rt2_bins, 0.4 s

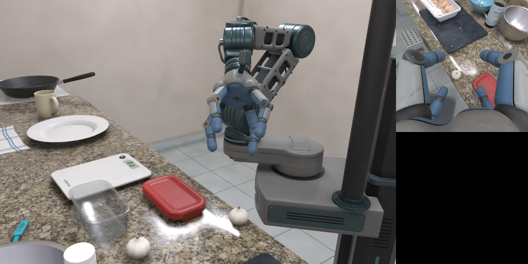R 220 292 175, -7 75 -66, 83 -32 -46, 99, tips 0 -58 158, 60 0 158, 0 60 158, -60 0 158. Camera 161 985 452, 18 -92 -36, -98 -20 0

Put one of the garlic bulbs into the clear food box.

0 126 137 116 125 132 128 133 128 133 128 123 128 128 128 123 128 133 128 128
